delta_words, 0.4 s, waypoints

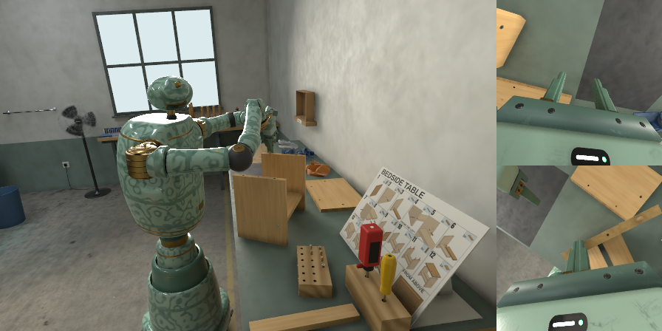R 77 336 1204, 29 90 33, 77 -1 -64, 0. L 89 431 1417, -1 100 0, -12 0 99, 50. Base. Camera 1443, -2 32 95, 100 7 0

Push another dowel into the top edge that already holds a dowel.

R down 1 near 1 tipnear 1 tipleft 1 L right 2 down 1 tipaway 0 B500500500
